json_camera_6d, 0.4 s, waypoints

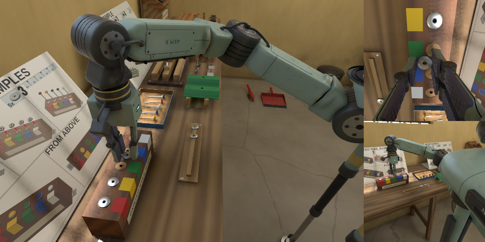R -125 67 494, 0 78 62, -99 -8 10, 22. Base. Camera 479, 1 -78 -62
{"arm": {"position": [-0.125, 0.067, 0.494], "rotation": [-0.130, 0.615, -0.778, -0.991, -0.078, 0.104], "gripper": 0.022}, "base": [0.000, 0.000, 0.000]}

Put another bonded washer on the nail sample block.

{"arm": {"position": [-0.141, 0.081, 0.491], "rotation": [-0.131, 0.614, -0.779, -0.991, -0.088, 0.098], "gripper": 0.019}, "base": [0.000, 0.000, 0.000]}
